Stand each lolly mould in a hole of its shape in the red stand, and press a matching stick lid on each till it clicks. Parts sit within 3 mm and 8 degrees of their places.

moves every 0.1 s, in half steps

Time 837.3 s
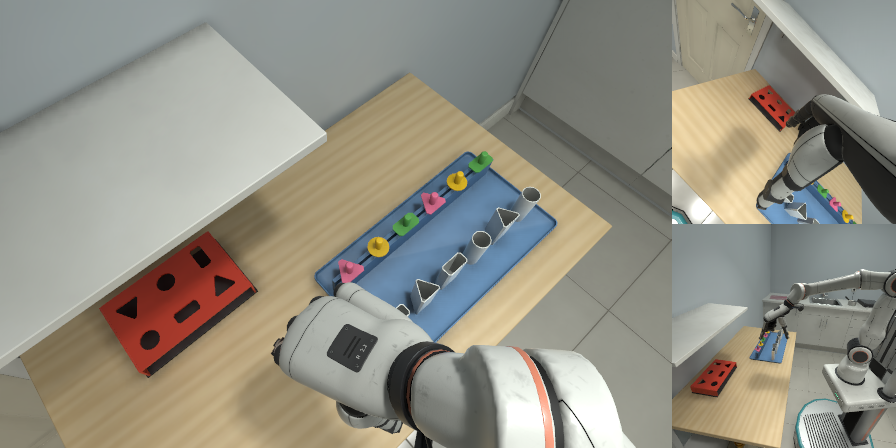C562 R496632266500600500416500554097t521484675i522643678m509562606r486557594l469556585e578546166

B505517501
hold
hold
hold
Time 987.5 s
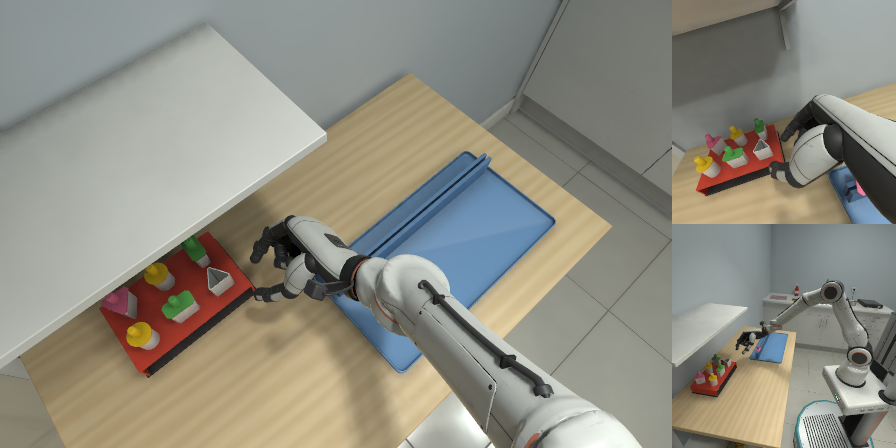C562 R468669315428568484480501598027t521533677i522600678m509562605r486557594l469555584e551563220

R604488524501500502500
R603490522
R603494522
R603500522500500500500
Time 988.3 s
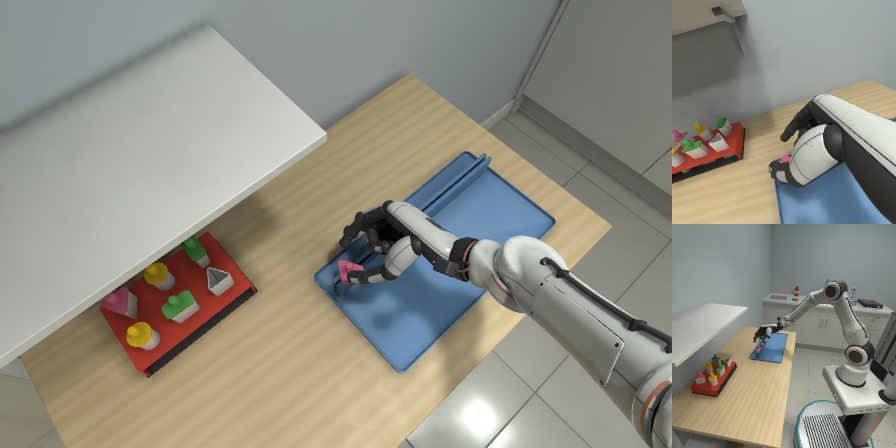C562 R505674324427567485480500598027t521533677i522600678m509562605r486557594l469555584e567564225

R506518498
R501506498500502500500
hold
R499498498500500500500
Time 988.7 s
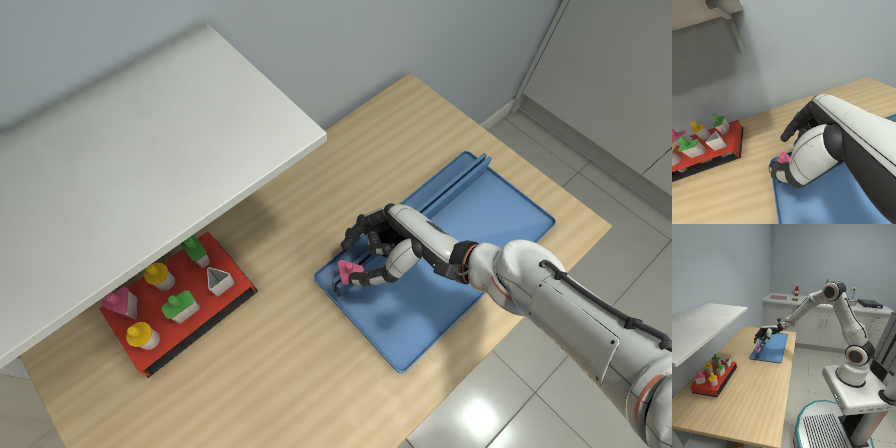C562 R505676324427567485481500598027t521533677i522600678m509562605r486557594l469555584e567565227

hold
R499498498t500503500i500498500
R499506498t500505500i500496500
R498514499
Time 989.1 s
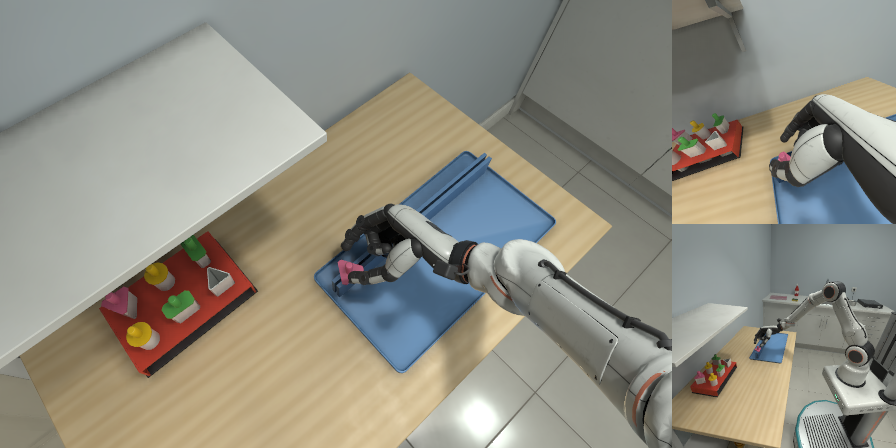C562 R505676324427567485480500598023t522536677i522598678m509562605r486557594l469555584e567566227

R498522499t500504500i500496500
R499524496500498500500t500504500i500496500
R501524496i499496500
R501522498t499504500i499496500
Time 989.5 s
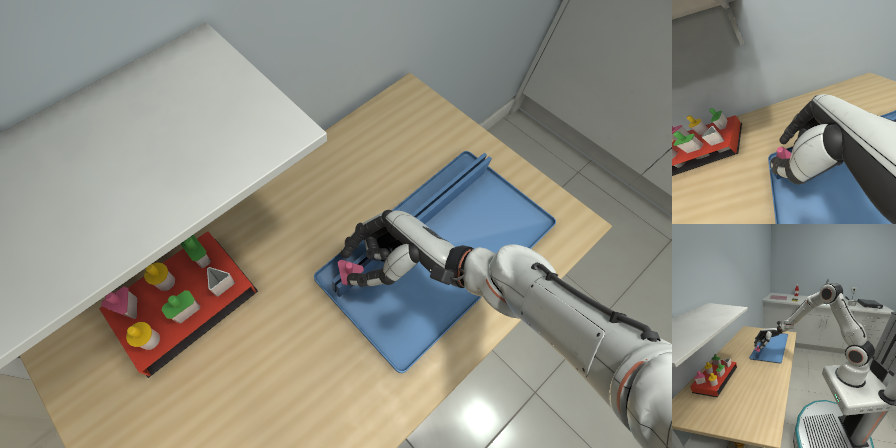C562 R505682324427567484479501598015t522541677i522593678m509562605r486557594l469555584e567568230

R499518498t500504500i500495500
R499512498t500504500i500495500
R499504498t500504500i500495500
Rt500504500i501495500
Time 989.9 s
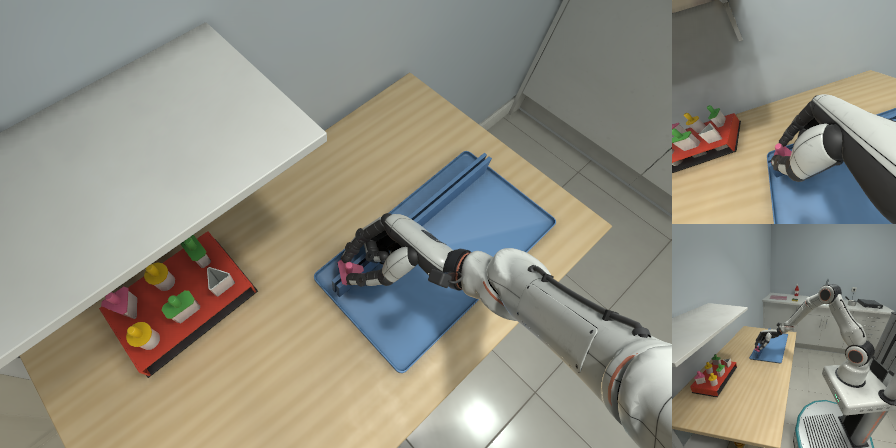C562 R505685324427567484479501598007t522546677i522587678m509562605r486557594l469555584e567570232

Rt500504500i501495500
Rt500504500i501495500
Rt500504500i500495500
Rt499500500i500499500
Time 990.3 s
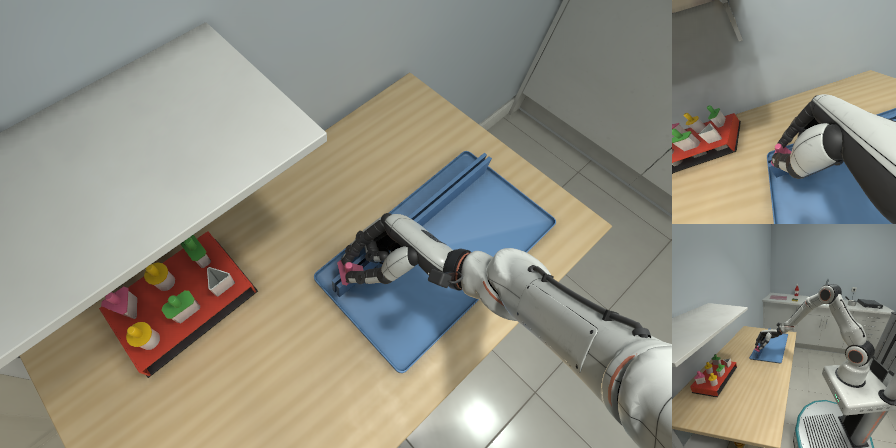C562 R505685324427567484480501598002t522549677i523583679m509562605r486557594l469555584e567570232

Rt500503498i500496498m500500499r500500499l501500499
R501500498t500506498i501494498m500499495r500500496l501501496
hold
Rm500500495r500500496l501501496
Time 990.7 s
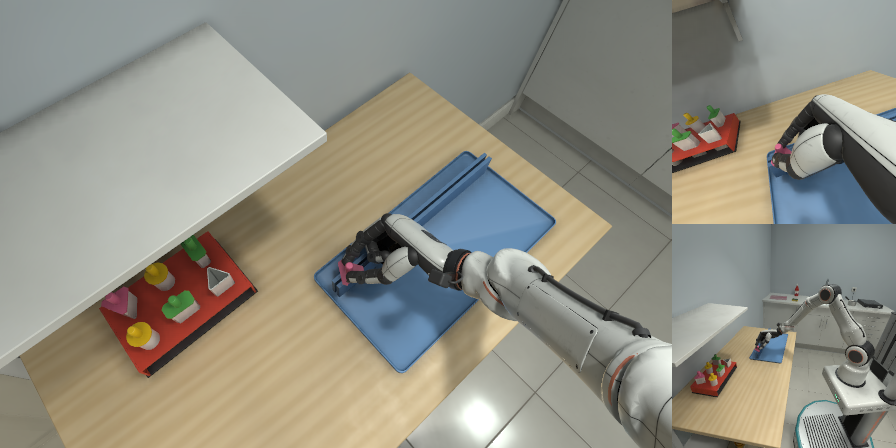C562 R505685324427567484480501598001t522550676i523582678m509561601r486557590l470556581e567570232

Rm500500495r500500496l501501497
Rr500500496l501501497
Rm500500496r500501496l500501497
R499500496m500500496r500501496l500501497
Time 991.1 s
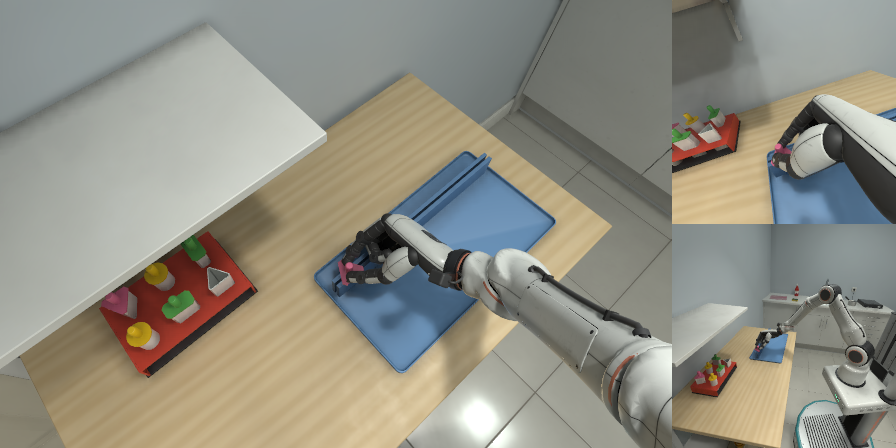C562 R505685324427567484480501598001t522550676i523582678m509562595r486557585l470558576e567570232

hold
Rm500501497r499502498l500501498
hold
R499498498
R499488498r500502499
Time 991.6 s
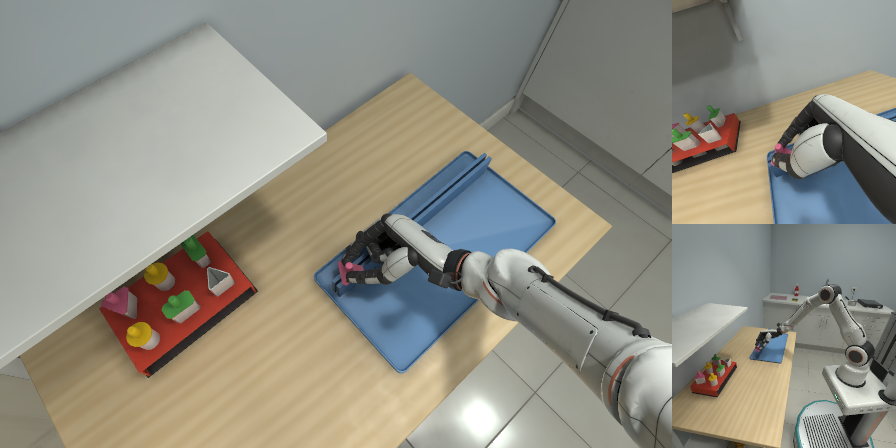C562 R505685324427567484480501598001t522550676i523582678m509563592r486559582l469559574e567570232

R499470498
R499444498
R499416498
R497398497
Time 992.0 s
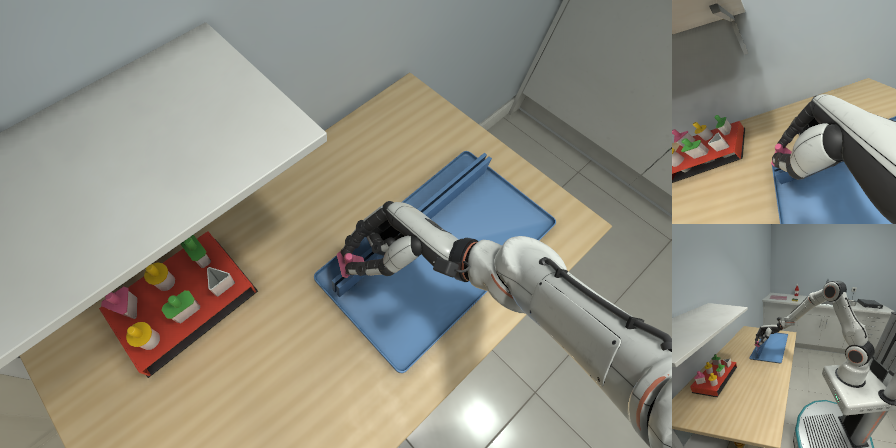C562 R505671324427567485480500598001t521550676i523582678m509563592r486561582l469559574e567565226

R489394497
R465410495
R431438491
R406470488
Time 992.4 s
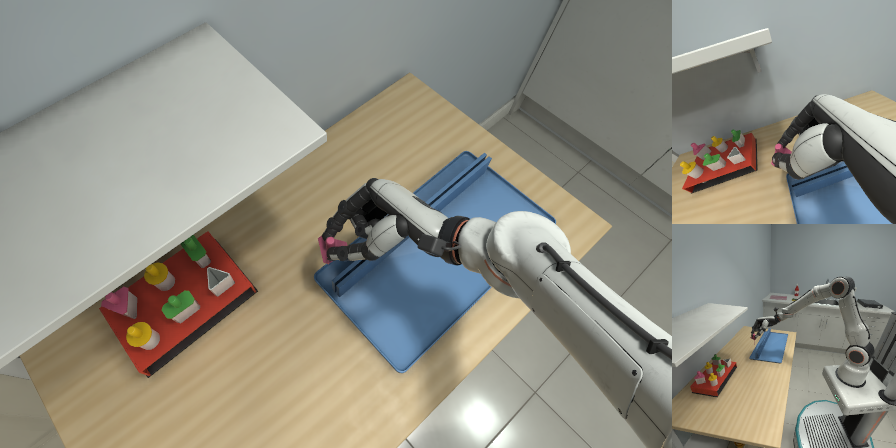C562 R494655323427567484480501598001t521550676i523582678m509563592r486561582l469559574e565558216

R394494489
R394508489
R391510488
R393510487
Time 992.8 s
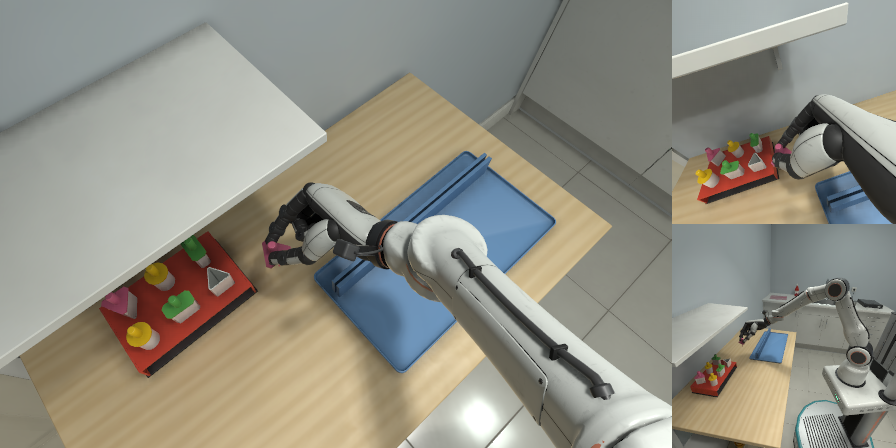C562 R471656321428567484479501598001t521550676i523582678m509563592r486561582l469559574e556560217

R396512489
R398512490
R402510489500502500500
R421512490
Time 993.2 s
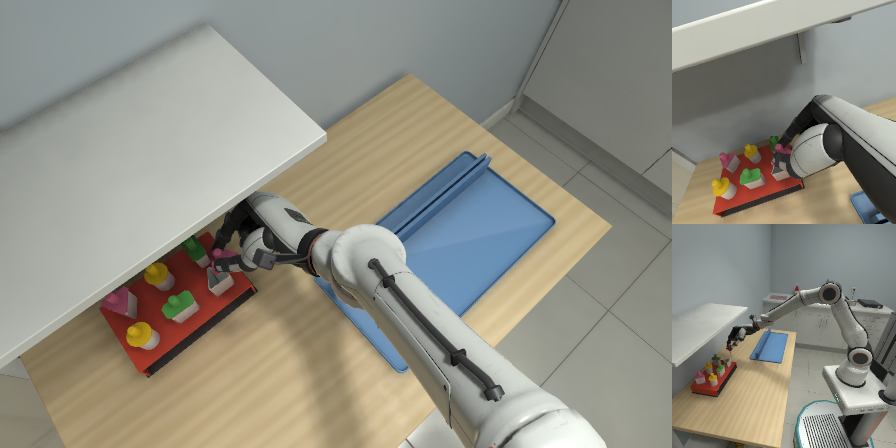C562 R449659319428567483479502598001t521550676i523582678m509563592r486561582l469559574e547564219

R447514494
R472512497
R491504498
Rt501506498
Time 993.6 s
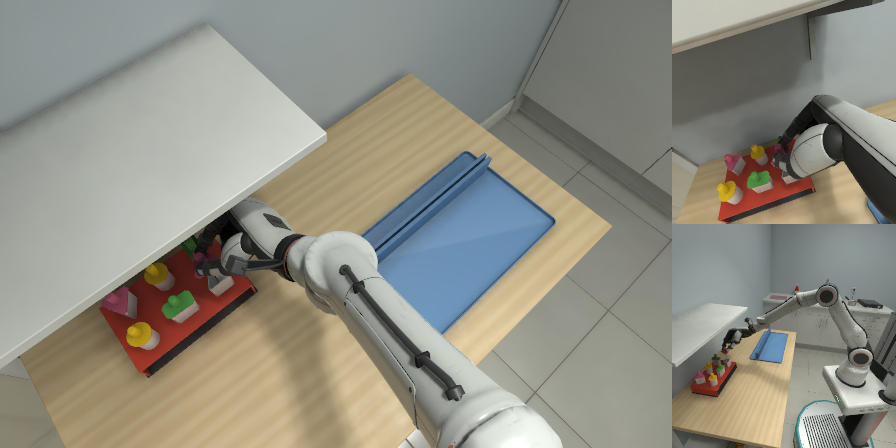C562 R443661318428567484480501598001t521550676i523582678m509563592r486561582l469559574e543566221

hold
hold
hold
R501536498501504502500
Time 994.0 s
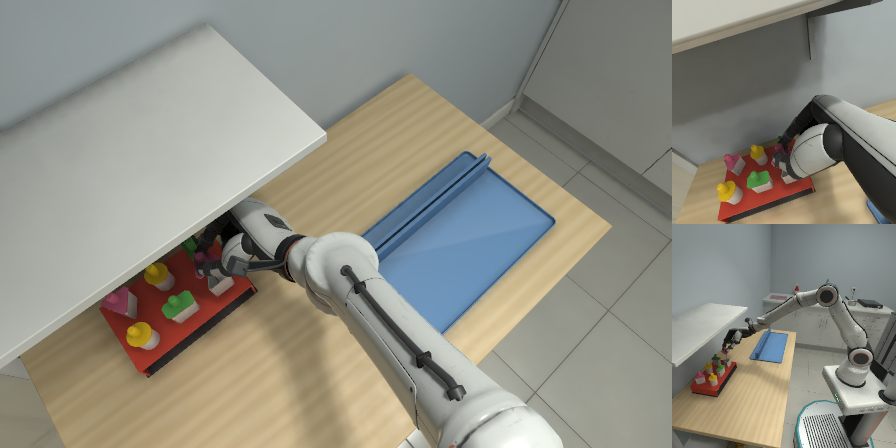C562 R443661319427567485480501598001t522550676i523582678m509563592r486561582l469559574e543566221

R501570498502506501500
R501574498
R502548499
R501528498
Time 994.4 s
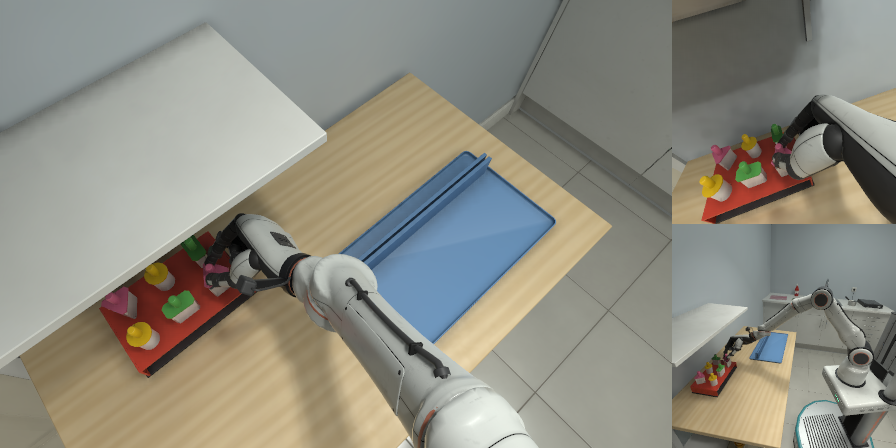C562 R443675319427567486482500598001t522550676i523582678m509563592r486561582l469559574e540571225

R501518498
R501512498
R501510498
hold
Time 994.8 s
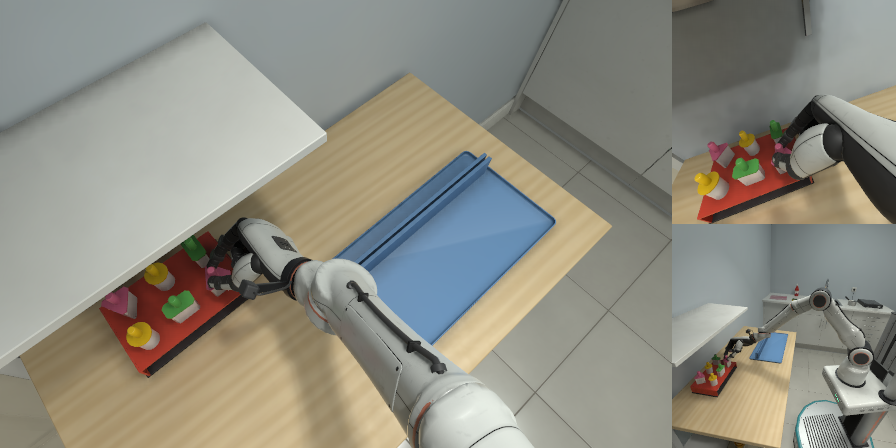C562 R443678319427567487482500598001t522550676i523582678m509563592r486561582l469559574e539572226

hold
R501510498
R501520498
R501528498
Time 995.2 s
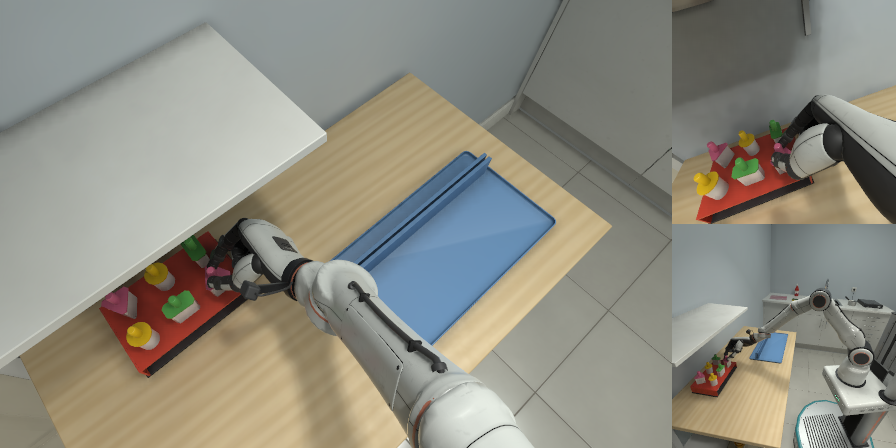C562 R443678319426566487482500598001t524550676i523581678m509563592r486561582l469559574e539573227

R503538495
R502544493
R502548491
hold
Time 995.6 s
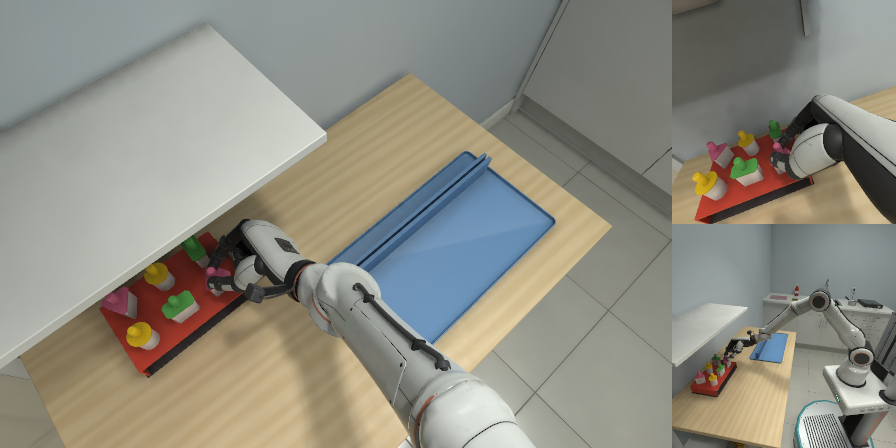C562 R444679319425565488482498598001t526549676i524581678m509563592r486561582l469559574e539574228

hold
R498532492t497504499i499497499
R498518494t499502500i500499500
R499506496t500499500i500501500
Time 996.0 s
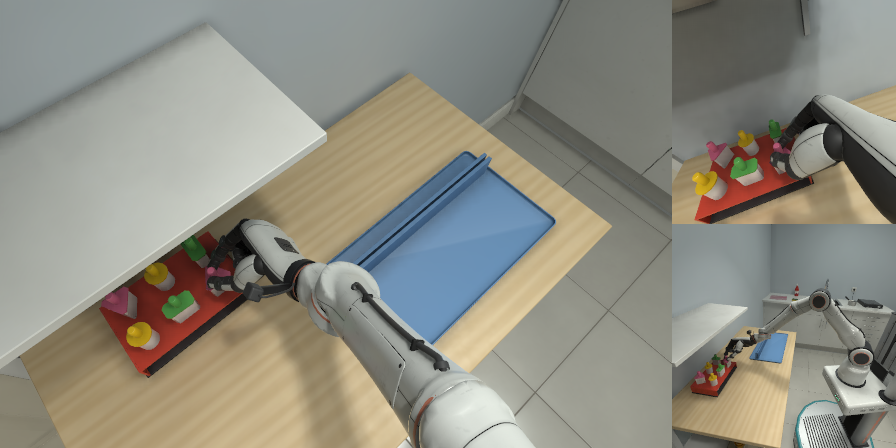C562 R444679319426566487482499598002t526549676i524581678m509563592r486561582l469559574e539573227

R499496496t500499500i500502500
R503480495t500498500
R511460495499502498500t500498500i499503500
R534440497499504498500t500494500i499507500m500500502r500499502l500499502
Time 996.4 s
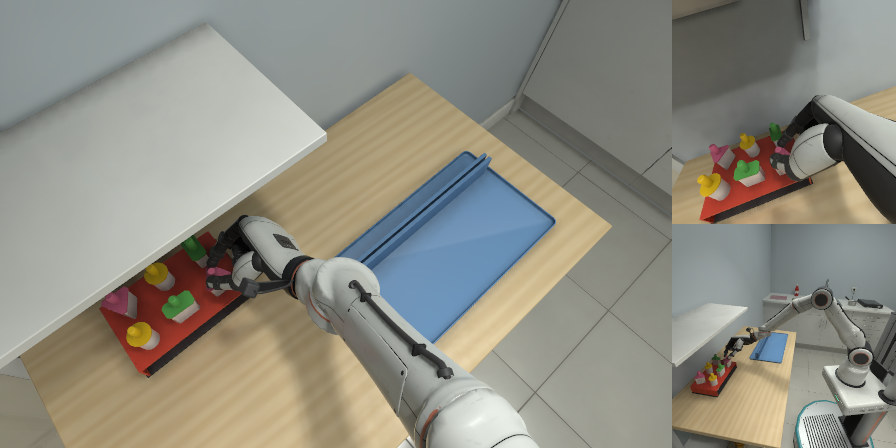C562 R445674318427567487483500599006t526546676i524584678m509563592r486561582l469559574e540571225

R559432495499506498500t498489500i498513500m500501505l500498505
R578434491500508500500t497484500i498516500m500500506r500496505l500499505
R586440489500508500500t497482500i499517500m499500506r500497506l500500504
R587448491500508500500t497484500i499516500r500497505l500500504
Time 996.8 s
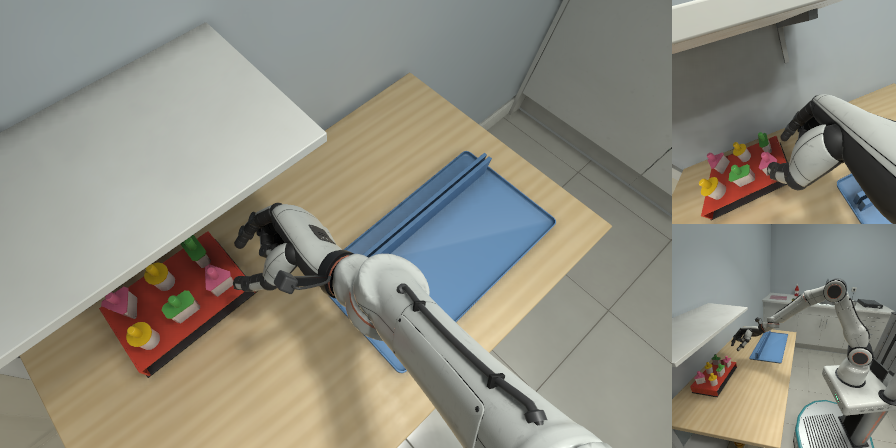C562 R462660317426567493490500600035t523527677i522604678m509563599r486556588l469557580e550560215

R578454491500508500500t498491500m500499507r500500503
R562466492498506499500r500500503l501500502
R542476495498504499500l501500502
R520490497r500500503l501499501
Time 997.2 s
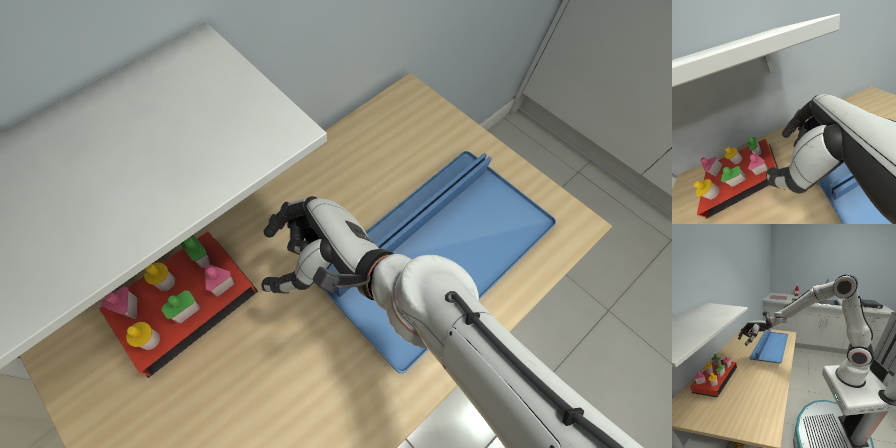C562 R473654317426567496495501600045t521521677i522612678m509562605r486556592l469557583e556555208

Rr500501502l500499501
Rl500499501
Rl501499501
hold
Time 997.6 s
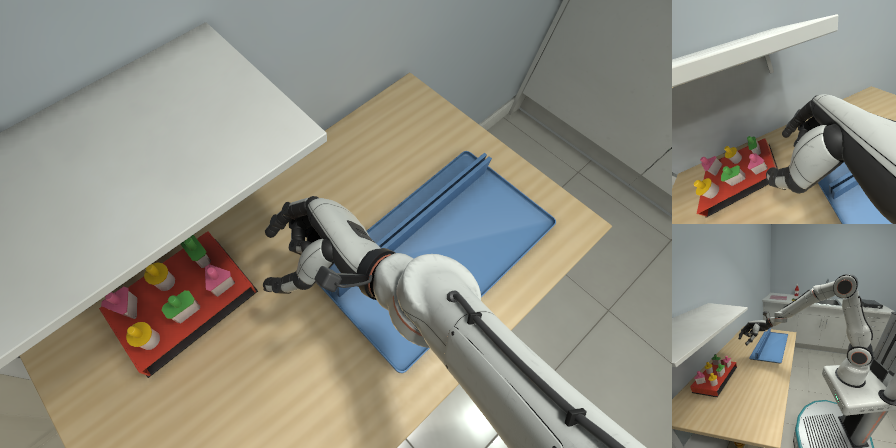C562 R473654316426567495495501600045t521521677i522612678m509562605r486557594l470556584e557555207

hold
hold
hold
hold
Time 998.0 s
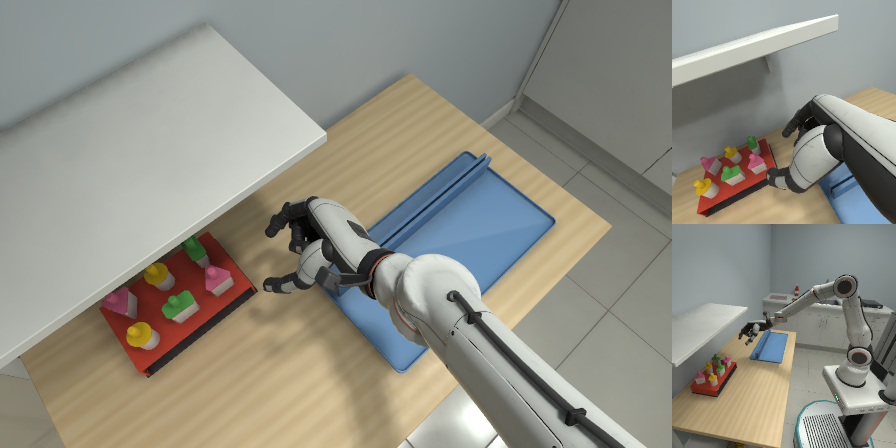C562 R473654316426567495494501600045t521521677i522612678m509562605r486557594l470555584e557555207

hold
hold
hold
hold
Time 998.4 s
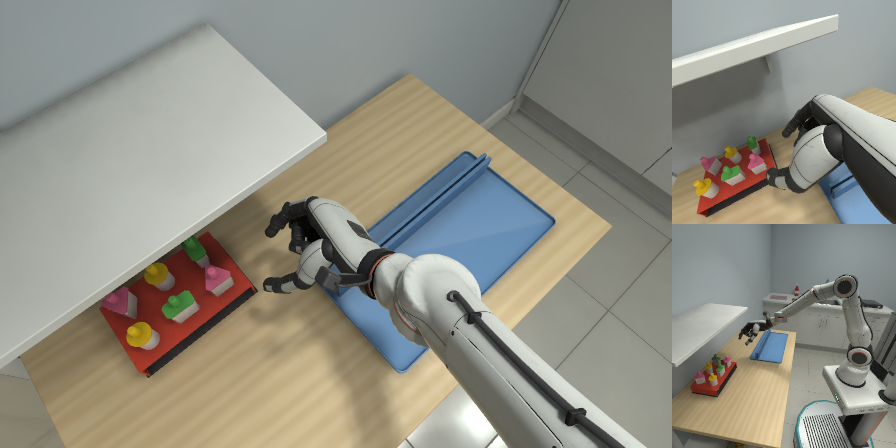C562 R473654316426567495494501600045t521521677i522612678m509562605r486557594l470555584e557555207

done
